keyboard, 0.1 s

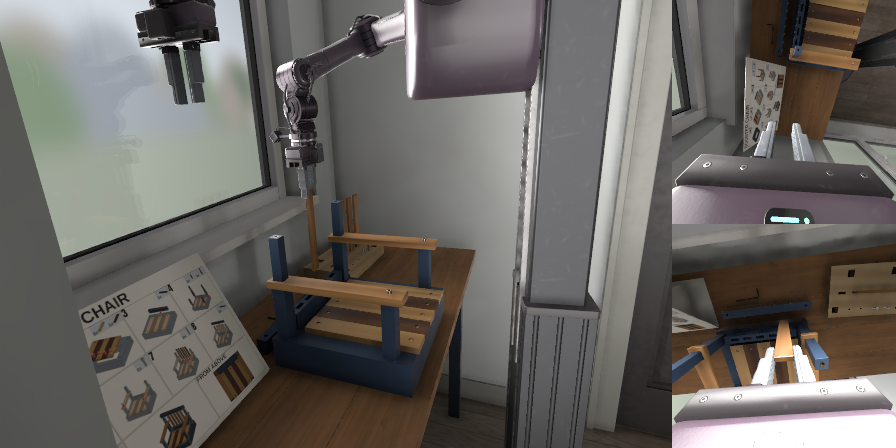R -85 208 1002, 0 100 0, 44 0 90, 25. L -226 -31 641, 0 100 0, 93 0 -36, 22. Base. Camera 546, -2 29 96, 100 7 0

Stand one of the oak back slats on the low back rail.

R> a4 r4 s23 x24
